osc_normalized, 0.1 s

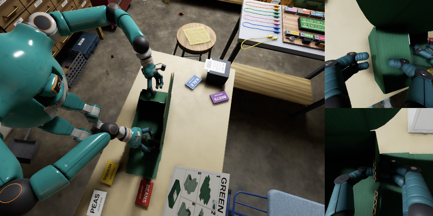R 656 -123 21, 71 10 -70, 9 -99 -6, 0, tips 0 -9 128, 12 6 130, -12 6 132. L 622 126 80, 39 -45 -80, -17 -89 42, 38, tips 0 27 128, 12 -28 131, -12 -28 131. Base. Camera 724 -275 769, -8 41 -91, 98 19 0

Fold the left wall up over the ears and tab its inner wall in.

[0.000, 0.000, 0.000, 0.000, 0.000, 0.000, 1.00, 0.000, 0.000, 0.000, 0.000, 0.000, 0.000, 0.000, 0.000, 0.000, -0.005, -0.029, -0.016, 0.086, 0.010, 0.045, 0.37, 0.000, 0.000, 0.000, 0.000, 0.000, 0.000, 0.000, 0.000, 0.000, 0.000, 0.000, 0.000]
